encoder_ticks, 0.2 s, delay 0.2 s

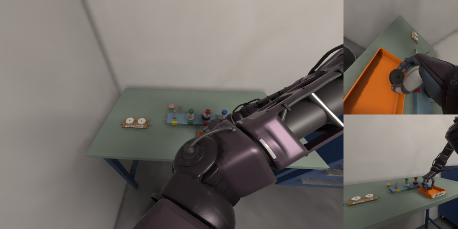R joints 48 141 -119 120 9 28 48, 65 -441 889, 0 0 -100, 97 24 0, 38, tips 12 13 104, 20 64 105, 5 64 105, -8 35 49, -18 34 45. Torso joints 647. Base. Head -61 46. Camera 87 -73 1369, 34 -61 -72, -88 -48 0
2592,3650,693,3408,2146,2370,2594,38,12,13,104,20,64,105,5,64,105,-8,35,49,-18,34,45,647,0,0,2048,1352,2572

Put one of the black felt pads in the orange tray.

2639,3618,649,3393,2146,2340,2573,24,13,20,103,19,61,105,5,60,104,-8,36,49,-18,34,45,647,0,0,2048,1352,2572
